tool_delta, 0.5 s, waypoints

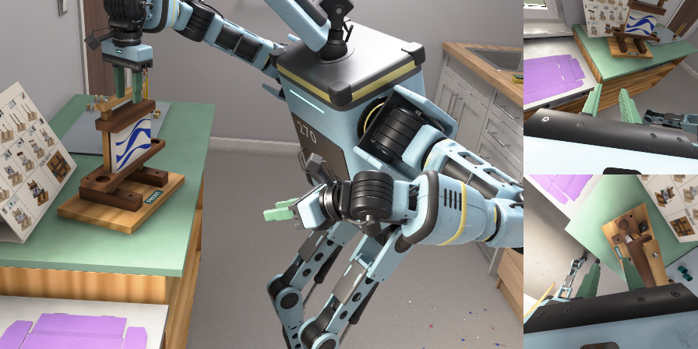R -278 412 1173, 0 100 0, -86 0 52, 41. L 72 517 871, -72 49 49, 57 0 82, 32. Base. Camera 765, 4 45 89, 100 -8 0

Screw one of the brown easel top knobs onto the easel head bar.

R442600500500500489507 L500500500
